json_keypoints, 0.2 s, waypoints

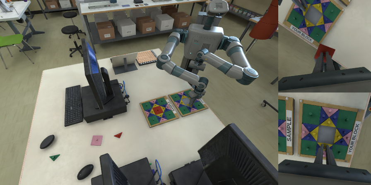R 606 40 42, 0 0 -100, -63 78 0, 11. L 360 -1 129, -1 -1 -100, -12 -99 1, 11. Base. Camera 1377 -173 959, -61 -22 -76, -34 94 0
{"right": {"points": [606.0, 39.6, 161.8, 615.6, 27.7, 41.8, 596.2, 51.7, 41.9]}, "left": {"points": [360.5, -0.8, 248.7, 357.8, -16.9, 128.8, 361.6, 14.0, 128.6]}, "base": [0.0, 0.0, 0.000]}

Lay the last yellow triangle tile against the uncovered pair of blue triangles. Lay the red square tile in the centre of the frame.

{"right": {"points": [605.4, 39.3, 158.5, 613.8, 29.0, 38.5, 596.9, 49.8, 38.6]}, "left": {"points": [360.6, -0.7, 248.6, 358.2, -14.6, 128.6, 361.4, 12.1, 128.5]}}
